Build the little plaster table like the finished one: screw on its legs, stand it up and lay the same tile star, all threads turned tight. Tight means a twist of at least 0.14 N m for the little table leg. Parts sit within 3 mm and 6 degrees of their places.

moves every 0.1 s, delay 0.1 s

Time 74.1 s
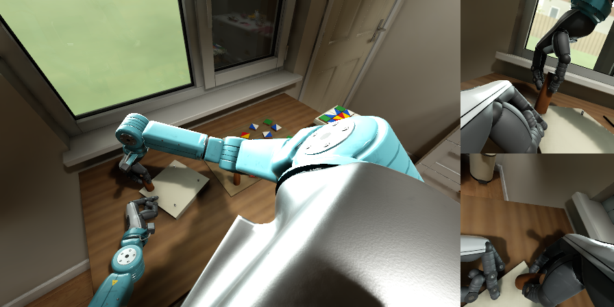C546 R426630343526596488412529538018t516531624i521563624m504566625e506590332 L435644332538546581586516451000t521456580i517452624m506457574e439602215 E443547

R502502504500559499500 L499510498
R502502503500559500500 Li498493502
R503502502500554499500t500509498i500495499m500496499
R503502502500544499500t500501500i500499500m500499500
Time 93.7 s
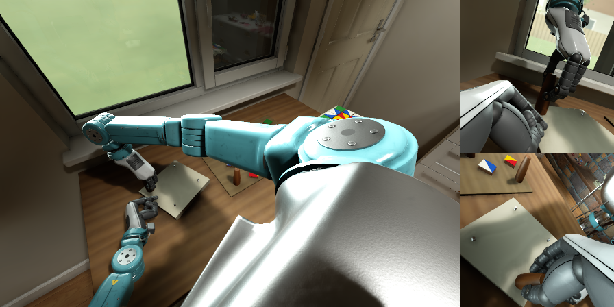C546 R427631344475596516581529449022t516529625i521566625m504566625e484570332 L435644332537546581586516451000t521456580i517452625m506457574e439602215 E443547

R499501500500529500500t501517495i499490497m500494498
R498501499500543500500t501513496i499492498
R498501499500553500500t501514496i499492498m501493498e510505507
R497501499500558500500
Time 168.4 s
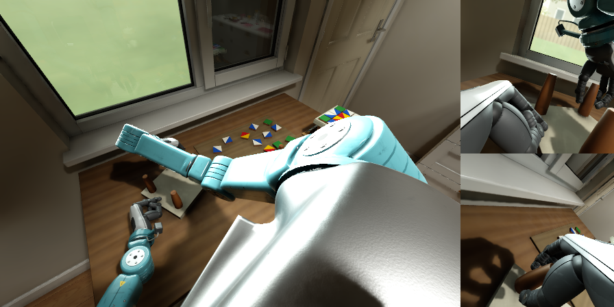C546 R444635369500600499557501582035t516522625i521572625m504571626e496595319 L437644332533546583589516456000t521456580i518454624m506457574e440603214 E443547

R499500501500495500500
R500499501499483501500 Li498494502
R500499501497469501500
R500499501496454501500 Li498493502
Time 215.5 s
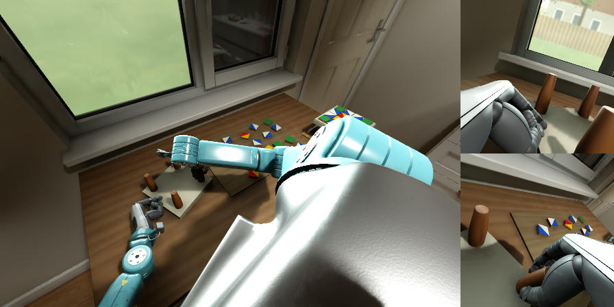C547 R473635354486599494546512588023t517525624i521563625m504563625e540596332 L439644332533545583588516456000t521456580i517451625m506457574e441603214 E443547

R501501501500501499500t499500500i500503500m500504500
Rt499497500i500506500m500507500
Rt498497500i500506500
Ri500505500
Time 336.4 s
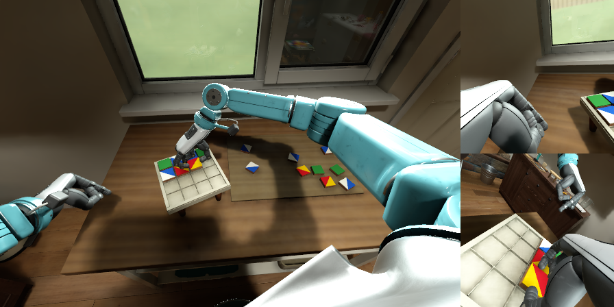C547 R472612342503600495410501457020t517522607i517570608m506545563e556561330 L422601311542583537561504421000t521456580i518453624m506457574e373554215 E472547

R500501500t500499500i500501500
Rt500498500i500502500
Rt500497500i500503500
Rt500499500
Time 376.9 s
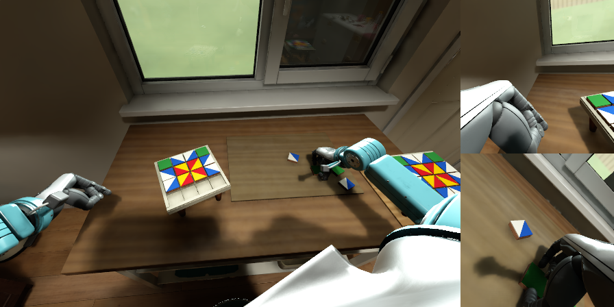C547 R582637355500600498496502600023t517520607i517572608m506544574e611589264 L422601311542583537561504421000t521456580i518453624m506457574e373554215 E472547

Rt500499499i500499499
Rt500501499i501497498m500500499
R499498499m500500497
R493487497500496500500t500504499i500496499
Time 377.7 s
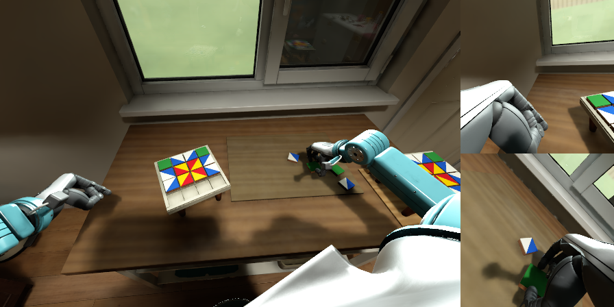C547 R572627352500600499478501598020t517522607i517570608m506544569e613585266 L422601311542583537561504421000t521456580i518453624m506457574e373554215 E472547

R444472480499472500500
R443475480500472501500m500500497
R441478480500471501500
R440480479500471501500m500500497
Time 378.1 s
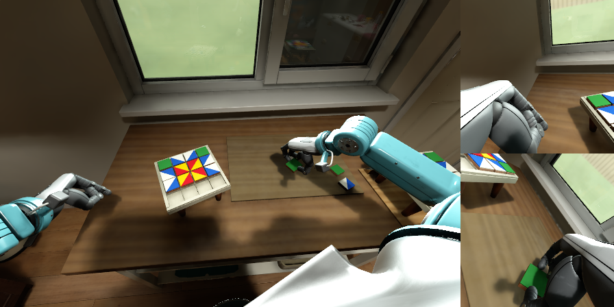C547 R549616344501600499442502581020t517522607i517570608m507544566e616579275 L422601311542583537561504421000t521456580i518453624m506457574e373554215 E472547

R441482479499472500500
R442484480499473500500e475503543
R442486481500473501500e462520538
R440487480500472501500e452527535
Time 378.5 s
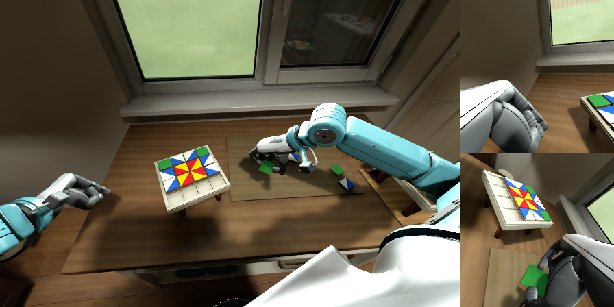C547 R525608335503600499415503552020t517522607i517570608m507544563e610574293 L422601311542583537561504421000t521456580i518453624m506457574e373554215 E472547

R439489479500472501500e445524534
R438491478499472501500e440521531
R439494478499472501500
R439496479500472501500
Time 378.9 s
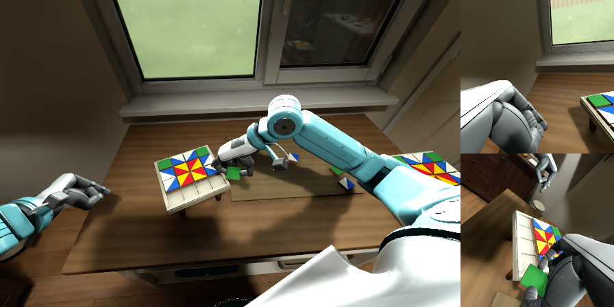C547 R499604327502600500401502514020t517522607i517570608m507544563e588585308 L422601311542583536561504421000t521456580i518453624m506457574e373554215 E472547

R439499479500472501500
R440504478500473500500
R443508480500474500500
R455511484500480501500
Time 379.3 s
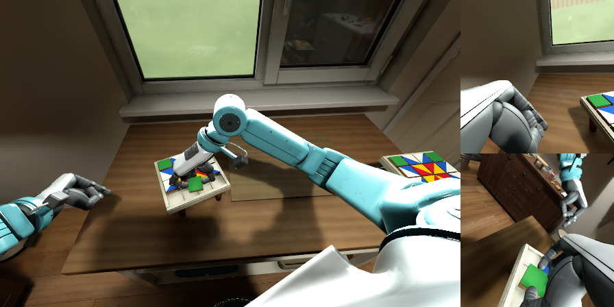C547 R474605318503600500404503474020t517522607i517570608m507544563e561587316 L422601311542583536561504421000t521456580i518453624m506457574e373554215 E472547

R470513489500486501500
R485509494500493501500
hold
hold
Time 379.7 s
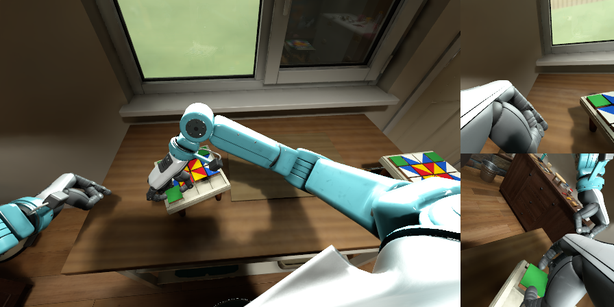C547 R462609314502600501410502457020t517522607i517570608m507544563e547587316 L422601311542583537561504421000t521456580i518453624m506457574e373554215 E472547

hold
hold
R499503502489500495500
R497505504479500490500
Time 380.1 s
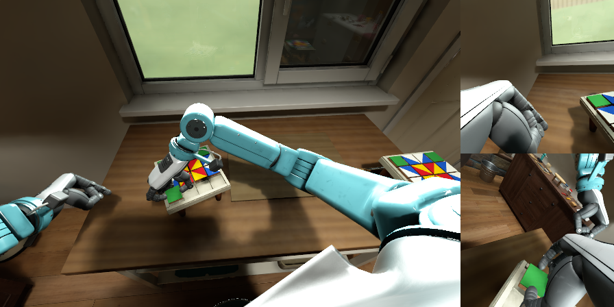C547 R462609314502600499410502457020t517522607i517570608m507544563e547587316 L422601311542583537561504421000t521456580i518453624m506457574e373554215 E472547

R497506503483500492500
R499506501493500497500
R501506500
R500505500t500505498i501494498m500501499
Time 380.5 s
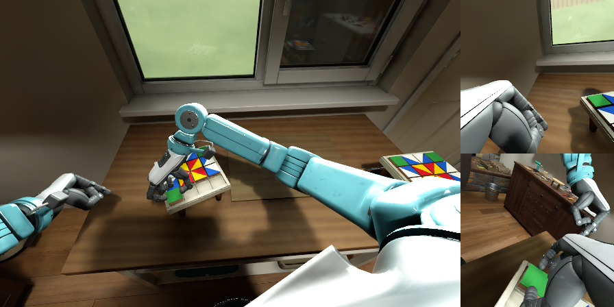C547 R462612314511597480410501456020t517522607i517570608m507544563e541586316 L422601311542583537561504421000t521456580i518453624m506457574e373554215 E472547

Rt500502499i500498499m500501500
R500501500t500499500i500501500m500499500
Rt500498500m500499501
Rt500497500i500502500
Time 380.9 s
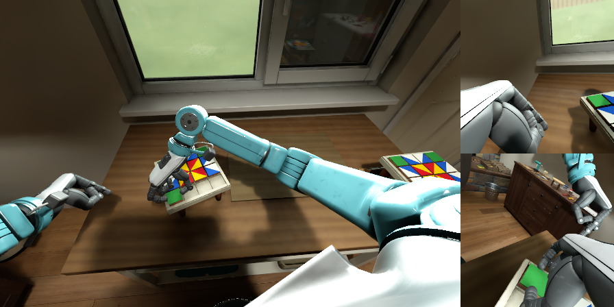C547 R462613314511597480410501456021t517522607i517570608m507544563e541586316 L422601311542583537561504421000t521456580i518453624m506457574e373554215 E472547

Ri500504500m500500501
Rt499500500m500500505
Ri500501499m500500506
R500499500m500500506
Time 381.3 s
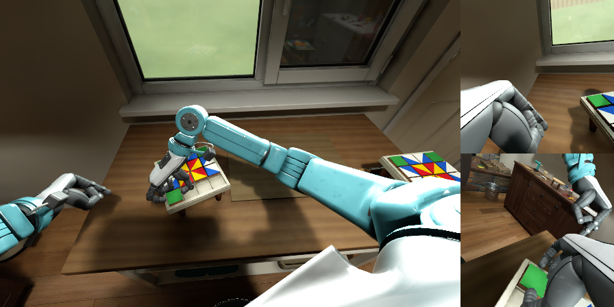C547 R462613314511597480410501456024t516519607i517574608m507544567e541586316 L422601311542583537561504421000t521456580i518453624m506457574e373554215 E472547

R500492500m500500506
R502485501500502500500t500498500i499502500
R515484509501510500500
R531487517502520500500
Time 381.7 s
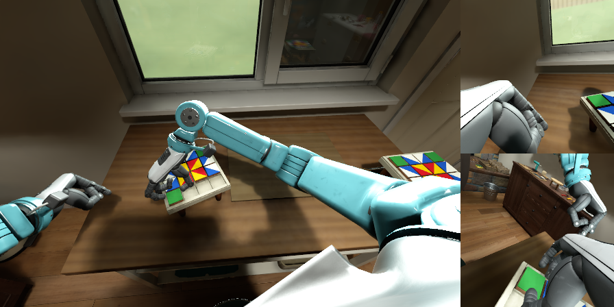C547 R463609315511597480409501459025t516519607i516574608m507543573e542585317 L422601311542583537561504421000t521456580i518453624m506457574e374554215 E472547

R546491525503529501500i500501500
R553493529503534501500
R556497531503536500500e565503486
R556500531503537499500
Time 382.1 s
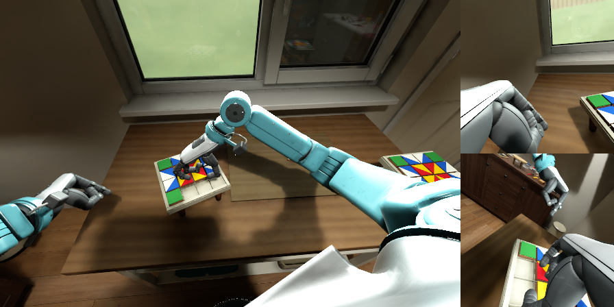C547 R482605325501598482400501501026t516518607i516576608m507544574e563587316 L422601311542583537561504421000t521456580i518453624m506457574e373554215 E472547

R556504531503537499500
R556506531503537498500
R555509531503536498500
R555511531503536497500
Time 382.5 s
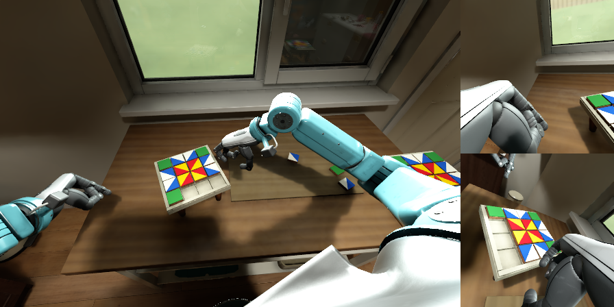C547 R505607339494599487415502552027t516518607i516576608m507544574e588585307 L422601311542583537561504421000t521456580i518453624m506457574e373554215 E472547

R554514530502537497500e532493476
R554515530502537497500e524497477
R553518530502537496500
R553520530502537496500
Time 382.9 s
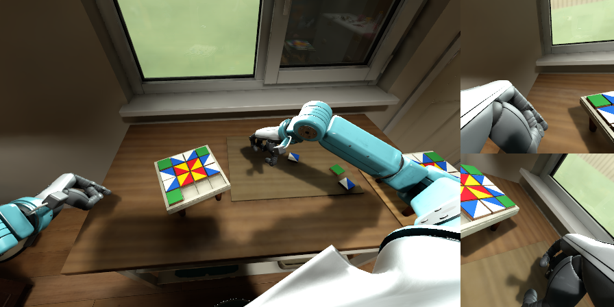C547 R528612351493600494453502588027t516518607i516576608m507544574e603582297 L422601311542583537561504421000t521456580i518453624m506457574e373554215 E472547

R552523530501537496500
R551526529500537496500
R549530527500537496500
R545531525499535496500
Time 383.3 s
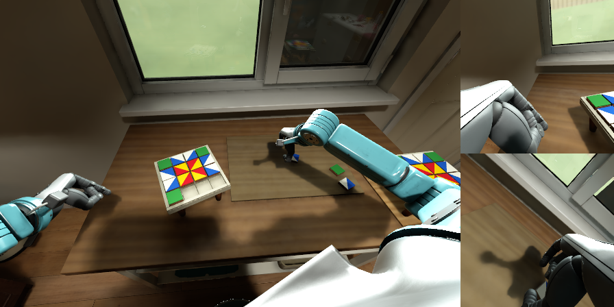C547 R550622364496600498505502600027t516518607i516576608m507544574e605584291 L422600311542583537561504421000t521456580i518453624m506457574e373554215 E472547

R533529519499527496500
R521526513499519497500
R510517506
R503507502500503499500
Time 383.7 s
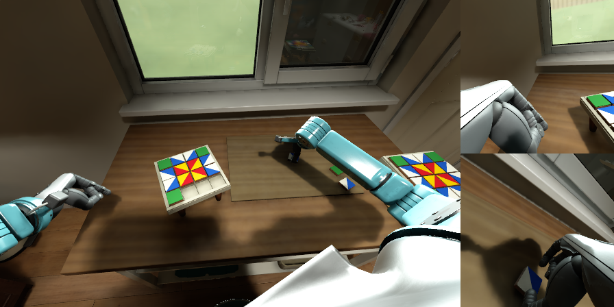C547 R563633371499600498539502592027t516518607i516576608m507544574e600590291 L422601311542583537561504421000t521456580i518453624m506457574e373554215 E472547

hold
hold
hold
R499506499500500501500
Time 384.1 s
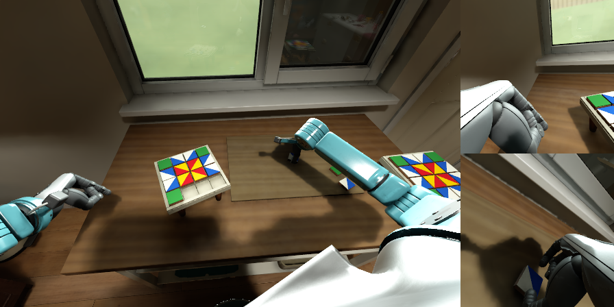C547 R564633371500600499540501592027t516518607i516576608m507544574e599591291 L422601311542583537561504421000t521456580i518453624m506457574e373554215 E472547

R499512499t500503499i500497500
R499510499t501505499i501495500
Ri501495500
Ri501495500
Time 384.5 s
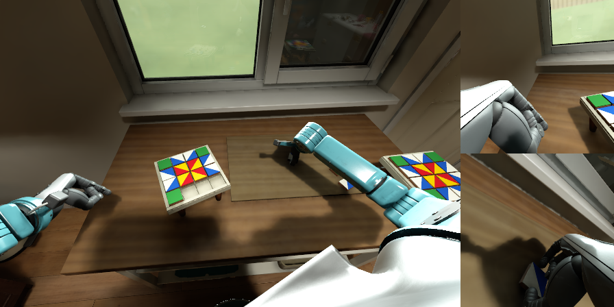C547 R563637371499600499540502592021t517521606i517572608m507544574e598592290 L422601311542583537561504421000t521456580i518453624m506457574e373554215 E472547

Rt500499500i500497500
Ri500498499
R500501500t499502499i500497498m500500497
Rt500505499i501496498
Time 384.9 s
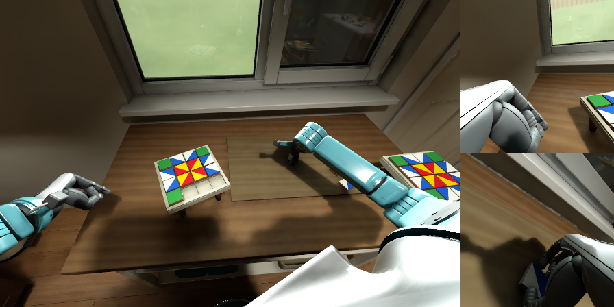C547 R563637371499600499540502592021t517521606i517569607m507544574e598592290 L422601311542583537561504421000t521456580i518453624m506457574e373554215 E472547

R500498499m500500497
R495488497500495500500t501506499i501494499m500500497
R488476493500489500500m500500497
R474468485500478500500t500506498m500500497
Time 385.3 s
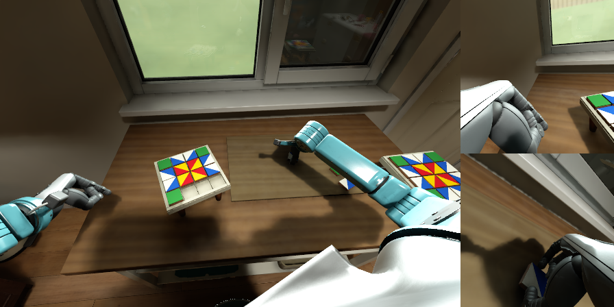C547 R562633370499600499536502593020t517522607i517570608m507544569e599591290 L422601311542583536561504421000t521456580i518453624m506457574e373554215 E472547

R462466478500468500500i501493498m500500497e516480505
R455467475500462500500
R453471473499461500500m500500497
R451474471499461500500
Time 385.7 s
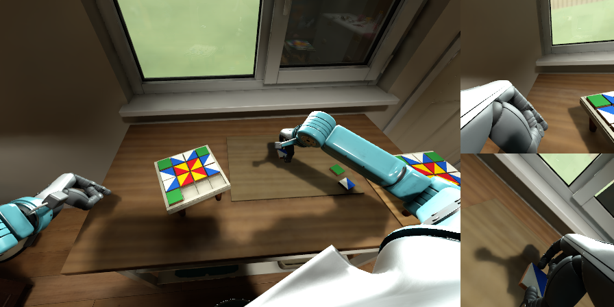C547 R546620361500600499491501600020t517522607i517570608m507544566e605584292 L422601311542583537561504421000t521456580i518453624m506457574e373554215 E472547

R449476471499461501500
R449479471499461501500m500501498
R448481471499461501500
R447484470500460501500
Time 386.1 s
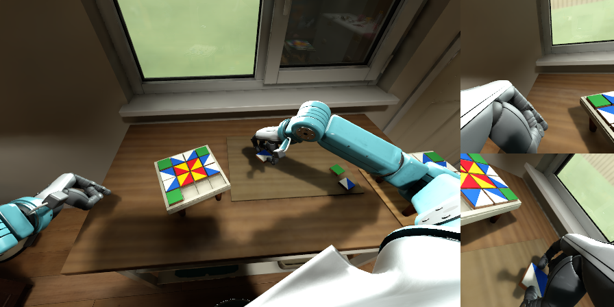C547 R525611349502600498439502579020t517522607i517570608m507544563e603580298 L422601311542583537561504421000t521456580i518453624m506457574e373554215 E472547

R446486469500460501500
R446488469499461501500
R445490469499461501500
R445494469499461501500
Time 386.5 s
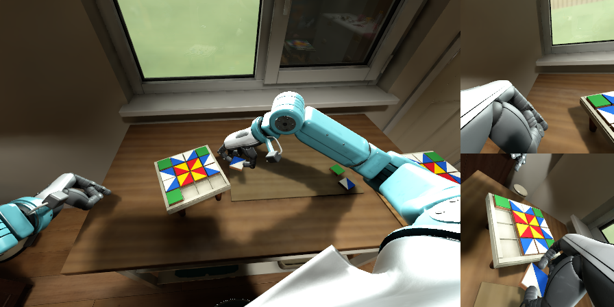C547 R503605336502600499406502534020t517522607i517570608m507545562e591582308 L422600311542583537561504421000t521456580i518453624m506457574e373554215 E472547

R446497469500461500500
R448502470500462500500
R451506472500465501500
R462511478500473501500
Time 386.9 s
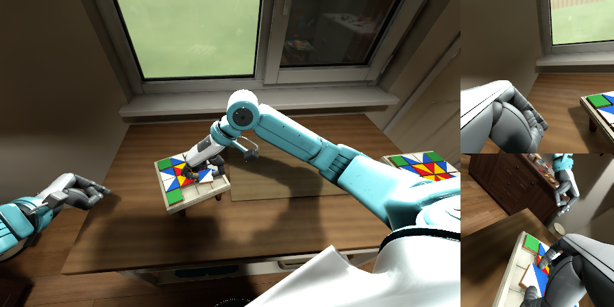C547 R481605324503600500402503479020t517522607i517570608m507545562e568585316 L422601311542583537561504421000t521456580i518453624m506457574e373554215 E472547

R475512485500482501500
R489508493500491500500
R497503498500497500500
hold
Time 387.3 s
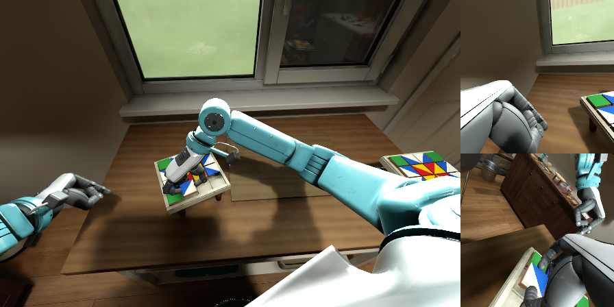C547 R471609318502600501410503457020t517522607i517570608m507545562e555586318 L422600311542583537561504421000t521456580i518453624m506457574e373554215 E472547

hold
R500502501497501500500
R500504502495501500500
R500505502
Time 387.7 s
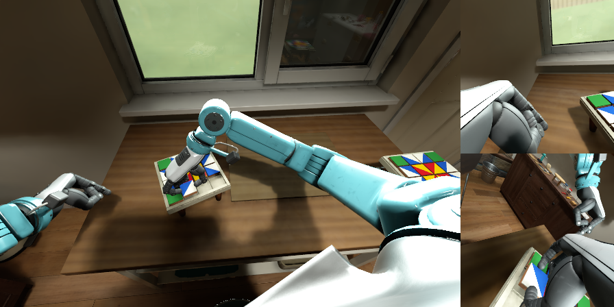C547 R471609318502600498409501457020t517522607i517570608m507545562e555586317 L422600311542583537561504421000t521456580i518453624m506457574e373554215 E472547

R500506500
R500506500
R501505500t500504498i500495498
R501503500t500501499i500498499
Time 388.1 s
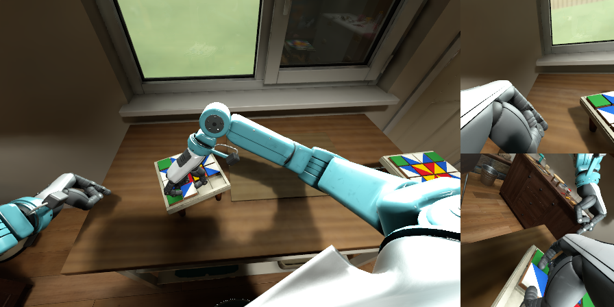C547 R471612319502600496409500458020t517522607i517570608m507545562e555587317 L422600311542583537561504421000t521456580i518453624m506457574e373554215 E472547

Rt500499500i500501500
hold
Rt499497500i500502500
Rt500498500i500503500
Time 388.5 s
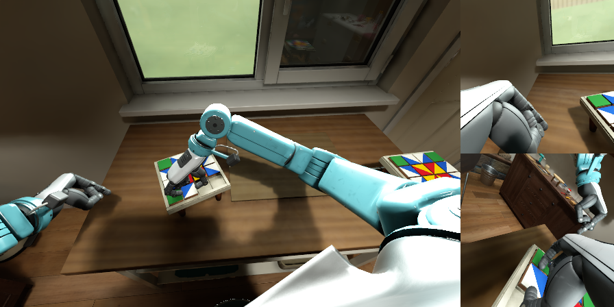C547 R471612319502600496409500458021t517521607i517570608m507545562e556587316 L422601311542583537561504421000t521456580i518453624m506457574e373554215 E472547

Rt500499500
Ri500503501
R500499500
R500492500
R502485502500502500500t499498500i499504501
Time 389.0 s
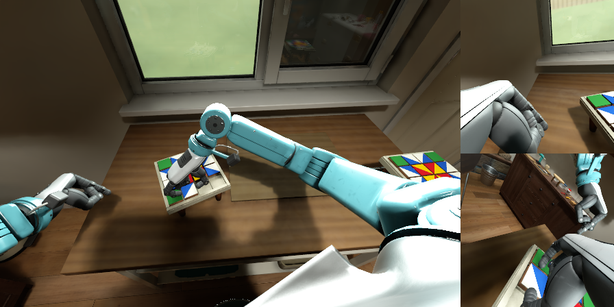C547 R472612319502600496409500458024t517520607i517574608m507545562e556587316 L422601311542583537561504421000t521456580i518453624m506457574e373554215 E472547

R515486510500512500500i499503500m500499504
R532492519500524500500m500499506
R547496524500534500500i500500499m500500507e555502487
R556498526500539500500m500500506e562500481
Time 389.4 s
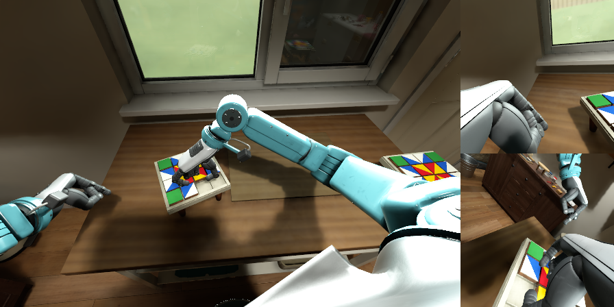C547 R480607324501600496402500480027t516518607i516577608m507544567e563586317 L422601311542583537561504421000t521456580i518453624m506457574e373554215 E472547

R560500525501542500500m500500505
R562502522501542499500m500500504
R562504519500542499500
R563506517500542499500
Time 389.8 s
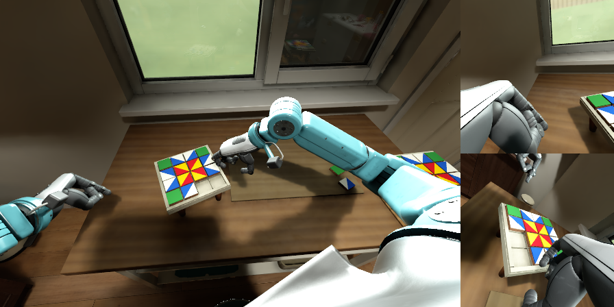C547 R506607334499600497408500539027t516518607i516576608m507544574e590584307 L422601311542583537561504421000t521456580i518453624m506457574e373554215 E472547

R563508515500542499500e548478465
R563510513500542499500e539481464
R564512512500542499500e530490461
R564513510500542499500e519503459
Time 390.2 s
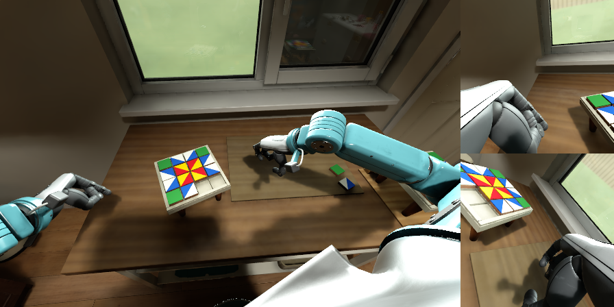C547 R532610340498600498447501585027t516518607i516576608m507544574e611575293 L422601311542583537561504421000t521456580i518453624m506457574e373554215 E472547

R565514508500543498500
R565516506500544498500
R565517504499543498500
R565519502499543499500
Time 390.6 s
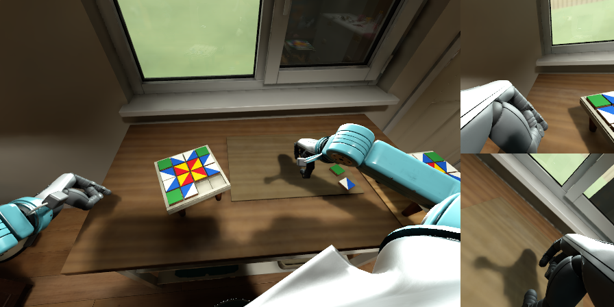C547 R559616343498600500505500600027t516518607i516576608m507544574e616578275 L422601311542583537561504421000t521456580i518453624m506457574e373554215 E472547

R564521500499543499500
R563524497499543499500e491516481
R561525494498543499500e490515486
R558526492498541499500e488515489
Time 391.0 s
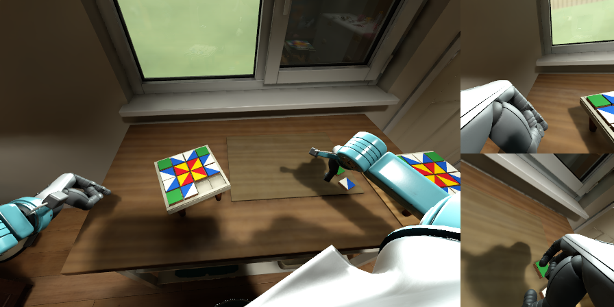C547 R585623343498600501562501579027t516518607i516576608m507544574e614585264 L422600311542583537561504421000t521456580i518453624m506457574e373554215 E472547

R545525492499532499500e489514492
R529524492499522499500e491511495
R514516494498512500500
hold
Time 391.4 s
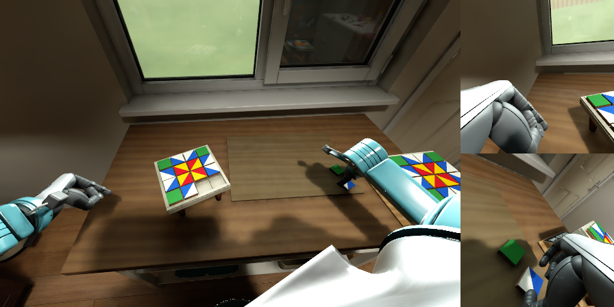C547 R602632340499600500588501547027t516518607i516576608m507544574e610590260 L422601311542583536561504421000t521456580i518453624m506457574e373554215 E472547

R500502499
R500502500500500500500
R500501500
hold
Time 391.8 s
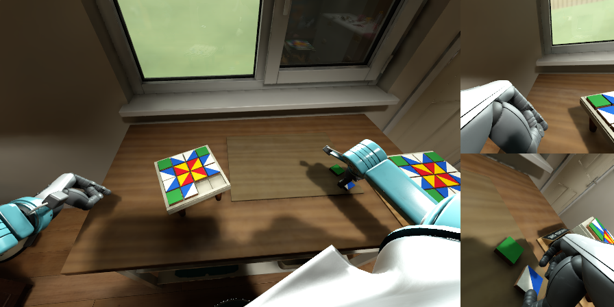C547 R603633340499600500589501546027t516518607i516576608m507544574e609591260 L422601311542583537561504421000t521456580i518453624m506457574e373554215 E472547

R499504500
R500511500
R500512500t501505500i500495500
hold
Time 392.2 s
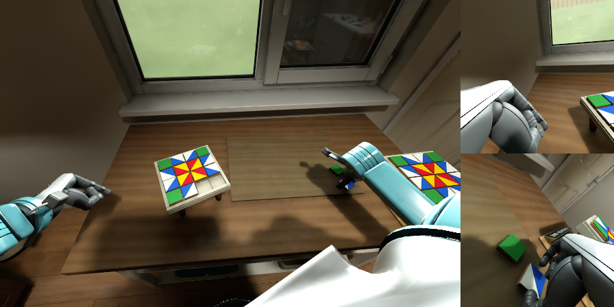C547 R603636340499600499589502546027t516518607i516576608m507544574e609592260 L422601311542583537561504421000t521456580i518453624m506457574e373554215 E472547

R500502500i501495500
Ri501495500
Rt500497500i500499500
R500500500t500500499i500498499m500500499
Rt500502499i500498498m500500497
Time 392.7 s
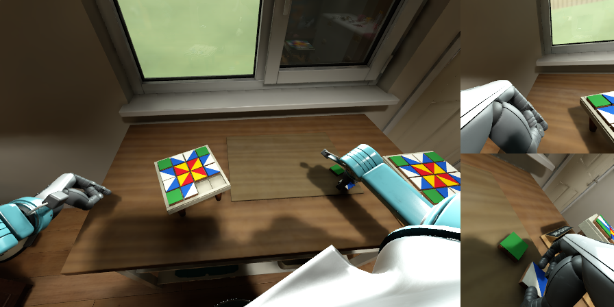C547 R603637340499600500589501546022t517520607i517570608m507544574e608592260 L422601311542583537561504421000t521456580i518453624m506457574e373554215 E472547

Ri501496499
R496494501500499500500t500503499m500500497
R489482504500496500500t500503499i501495499m500500497
R475474507500490500500t500504499i501494498m500500497
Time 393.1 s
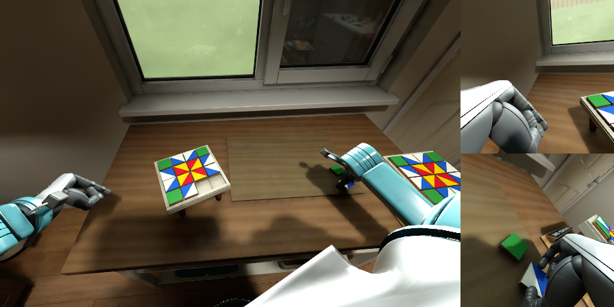C547 R601635340499600499588502547020t517522606i517570608m507544570e608592260 L422601311542583537561504421000t521456580i518453624m506457574e373554215 E472547

R458472509500484500500t500505499i501493498m500500497e503494522
R446474509499480500500e501494528
R442476507499478500500m500500497e497496531
R440478504500478501500e493497532
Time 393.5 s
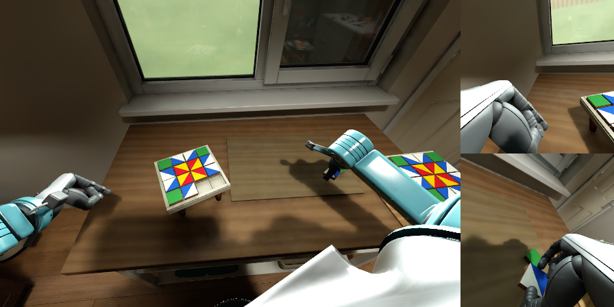C547 R583624343499600499575501567020t517522607i517570608m507544567e609590268 L422601311542583537561504421000t521456580i518453624m506457574e373554215 E472547

R439480502500478501500t500506498m500500497e488500533
R438481500500478501500
R438483497500478500500
R438484495500478500500m500501499
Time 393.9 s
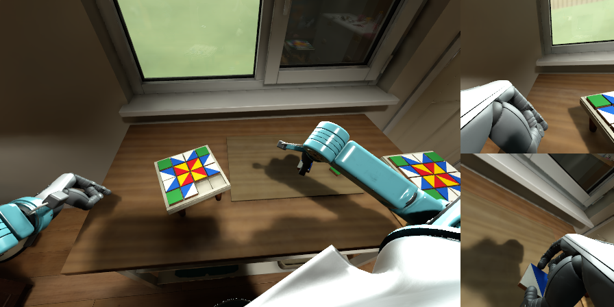C547 R558616344500600499550501587020t517522607i517570608m507544564e605590282 L422601311542583537561504421000t521456580i518453624m506457574e373554215 E472547

R437485494499478501500
R437487492499478501500
R437488490500478501500e464503530
R438490487500478501500e467495532
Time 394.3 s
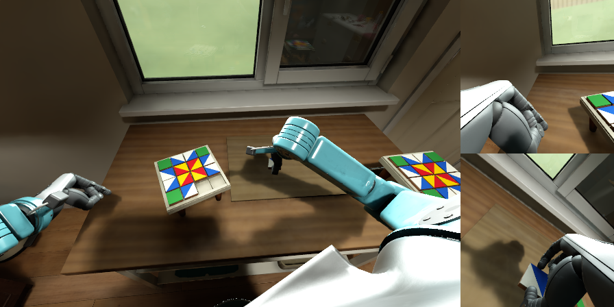C547 R532610341501600498520501598020t517522607i517570608m507545563e591594295 L422601311542583536561504421000t521456580i518453624m506457574e373554215 E472547

R438491485499478501500e464494529
R438493483499478501500e459500522
R438495481500478501500e456503514
R441498478500479501500e457505509
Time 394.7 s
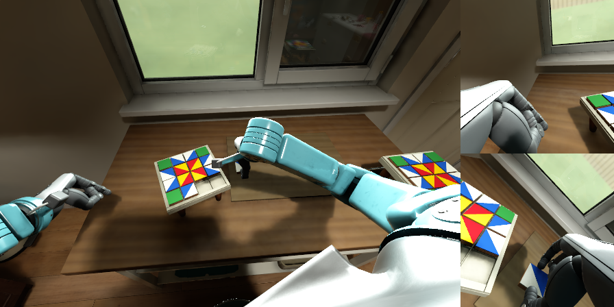C547 R506606335501600498488502599020t517522607i517570608m507545563e575592308 L422601311542583536561504421000t521456580i518453624m506457574e373554215 E472547

R444501476500479501500
R453505476499482501500
R465508481499487501500
R480508488500492501500
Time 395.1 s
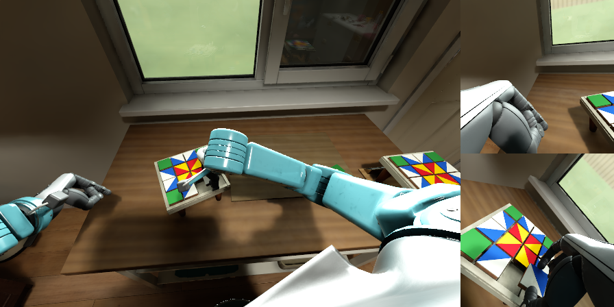C547 R484607325501600498462502592020t517522607i517570608m507545563e558594310 L422601311542583536561504421000t521456580i518453624m506457574e374554215 E472547

R492504495
hold
R500500500
hold
R501500500499500502500
